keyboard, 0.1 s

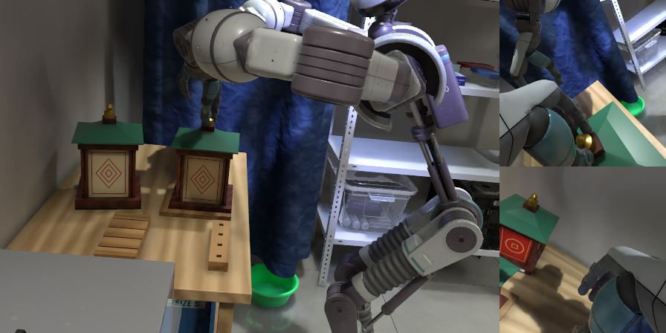R -122 350 1513, 0 100 0, -100 0 -2, 52, tips 21 22 153, 30 94 155, 6 94 154. L -78 355 1283, 0 100 6, -8 6 -100, 19, tips 20 -37 153, 34 -79 155, 8 -75 154. Base. Camera 1410, 4 35 93, 100 -10 0

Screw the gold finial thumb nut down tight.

L> thumb 0 1 0 middle 0 -1 0
